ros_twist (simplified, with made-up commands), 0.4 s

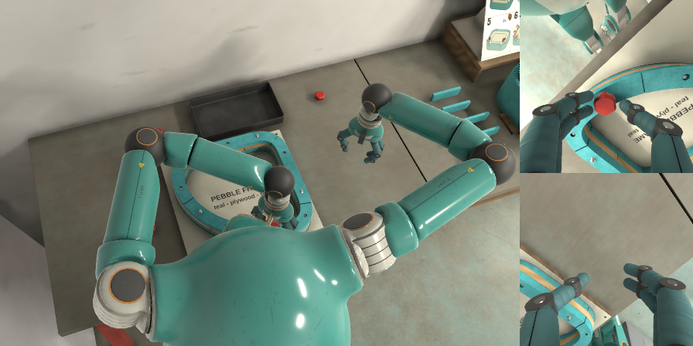R 378 -399 139, 0 -1 -100, -61 -79 0, 48, tips 0 -33 145, 12 32 147, -12 32 146. L 232 -120 97, 0 -1 -100, 65 76 -1, 36, tips 0 27 145, 12 -26 146, -12 -26 146. Base. Camera -299 106 1325, 49 -16 -86, -25 -97 4

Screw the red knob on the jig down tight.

right_twist: {linear: {x: 0.000, y: 0.000, z: 0.000}, angular: {x: 0.00, y: 0.00, z: 0.00}}
right_gripper: {position: 0.048}
right_thumb: {thumb_x: 0.000, thumb_y: 0.000, thumb_z: 0.000}
right_index: {index_x: 0.000, index_y: 0.000, index_z: 0.000}
right_middle: {middle_x: 0.000, middle_y: 0.000, middle_z: 0.000}
left_twist: {linear: {x: 0.000, y: 0.000, z: 0.000}, angular: {x: 0.00, y: 0.00, z: -0.10}}
left_gripper: {position: 0.025}
left_thumb: {thumb_x: 0.000, thumb_y: -0.014, thumb_z: 0.000}
left_index: {index_x: 0.000, index_y: 0.015, index_z: 0.000}
left_middle: {middle_x: 0.000, middle_y: 0.012, middle_z: -0.001}
cmd_vel: {linear: {x: 0.000, y: 0.000}, angular: {z: 0.000}}
